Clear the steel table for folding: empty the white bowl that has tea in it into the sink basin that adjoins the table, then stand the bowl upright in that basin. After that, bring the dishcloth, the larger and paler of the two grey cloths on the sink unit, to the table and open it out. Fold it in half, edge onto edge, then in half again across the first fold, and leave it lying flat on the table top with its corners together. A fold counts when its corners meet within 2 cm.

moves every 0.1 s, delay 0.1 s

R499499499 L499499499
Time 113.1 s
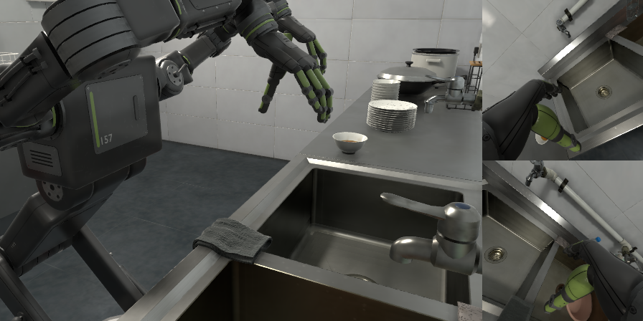C521 R524542415500600500588500453096t515488623i521606624m504606625r487607622l472604602e455507366 L539535504500600500411500546096t515512623i521394624m504394625r487393622l472396602e480520573

Lt500501499i500498499
R498499500 Lt500508497i500491496m500495498r500498499
R498499500 L498498500t499515492i500484491m500490494r500492495l499495497
Lt501520487i500478485m500481487r500485490l499489492
Lt502518486m500481486r500482488l498482484
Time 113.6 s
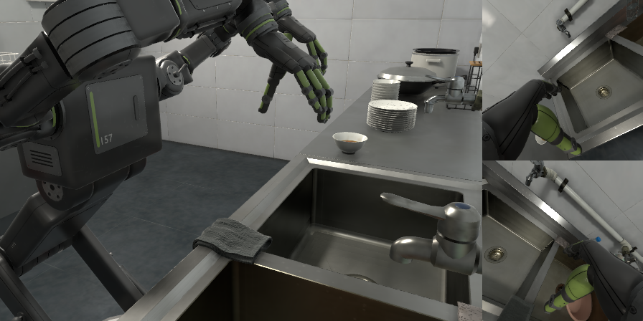C521 R524542415500600500588500453096t515488623i521606624m504606625r487607622l472604602e455507366 L539535504500600500411500546096t515519620i521389622m504390623r487391620l472395602e480520573

Lt499510491i500489489r500488491l499486487
Lt499506495m500493494r500492494
Lt499502497r500494495l499496495
Ll499497496
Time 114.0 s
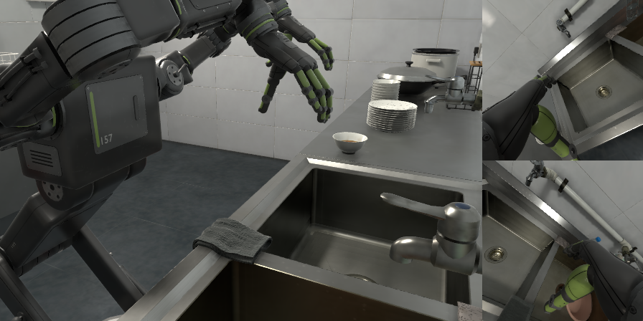C521 R524542415500600500588500453096t515488623i521606624m504606625r487607622l472604602e456507366 L539535504500600500411500546096t515536608i521371608m504371610r487374608l470378587e480520573

L502502502500499499500
L508507508500497499500r500499499
L514512515500494499500
L518516520500493498500
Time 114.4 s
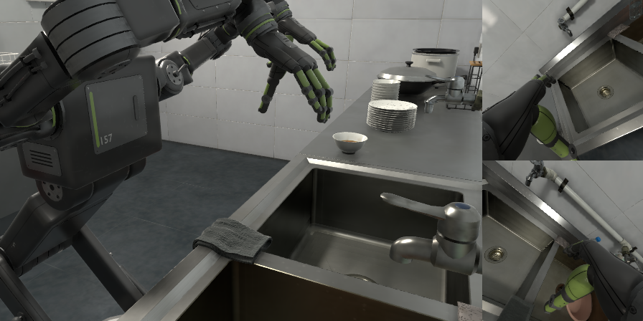C521 R524542415500600500588500453096t515488623i521606624m504606625r487607622l472604602e455507366 L541537506501600500410501544096t515537606i521370607m504370608r487369605l470377586e481523573

L520517521500493498500e528560492
L525520523501491497500e534570481
L529525528501489497500
L531528533500487498500
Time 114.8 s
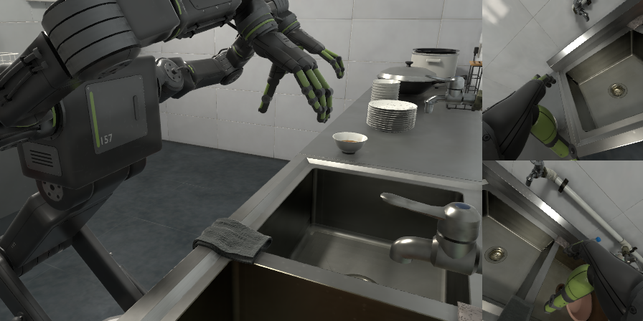C521 R524542415500600500588500453096t515488623i521606624m504606625r487607622l472604602e456507366 L550545515504600499406504533096t515537606i521370607m504370608r487369605l470377586e491547570

L530529535500487498500
L530528535501488497500
L531528534501488496500
L531528534501487496500
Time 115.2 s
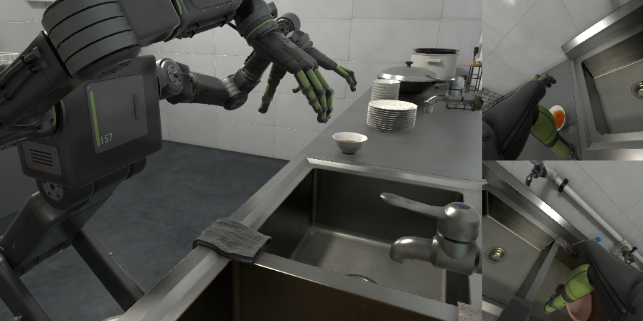C521 R524542415500600500588500453096t515488623i521606624m504606625r487607622l472604602e455507366 L565558530507600499401507515096t515537606i521370607m504370608r487369605l470377586e493564565

L532528534501487497500
L532527534501488497500
L532528534500488496500
L530527533500488496500
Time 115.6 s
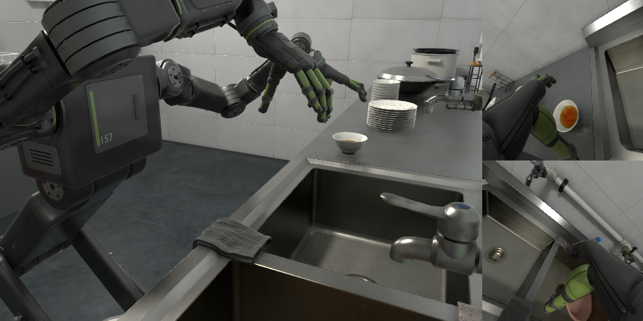C521 R524542415500600500588500453096t515488623i521606624m504606625r487607622l472604602e455507366 L579570544511599501401511497096t515537606i521370607m504370608r487369605l470377586e492570563

L529525531501488497500
L523519525501491497500
L516512517500494497500
L507506509500496498500
